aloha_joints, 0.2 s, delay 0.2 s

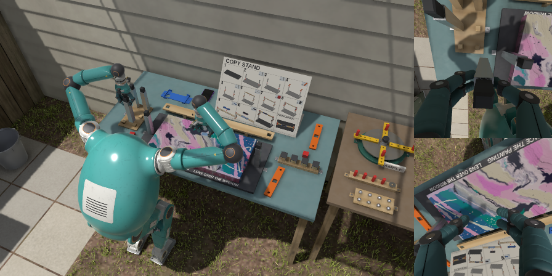R joints 123 108 -51 131 121 -105 -11, 358 -308 957, 9 -3 -100, 35 94 1, 48, tips 0 -33 145, 12 32 147, -12 32 147. L joints 130 82 -59 120 -60 107 -15, 402 205 962, -1 0 -100, 1 -100 0, 24, tips 0 22 144, 12 -19 146, -12 -19 146. Torso joints 292. Base. Camera -768 -876 2346, 59 29 -75, 40 -92 -4
[2.278, 1.435, -1.030, 2.100, -1.045, 1.864, -0.256, 0.19, 0.000, 0.022, 0.144, 0.012, -0.019, 0.146, -0.012, -0.019, 0.146, 2.140, 1.881, -0.897, 2.292, 2.107, -1.825, -0.189, 0.38, 0.000, -0.033, 0.145, 0.012, 0.032, 0.147, -0.012, 0.032, 0.147, 0.292, 0.000, 0.000, 0.000]

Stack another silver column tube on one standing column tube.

[2.520, 1.251, -1.071, 1.983, -0.900, 1.920, -0.108, 0.07, 0.000, -0.004, 0.133, 0.012, 0.001, 0.138, -0.012, 0.002, 0.138, 2.140, 1.881, -0.897, 2.292, 2.107, -1.825, -0.189, 0.38, 0.000, -0.033, 0.145, 0.012, 0.031, 0.147, -0.012, 0.031, 0.146, 0.292, 0.000, 0.000, 0.000]
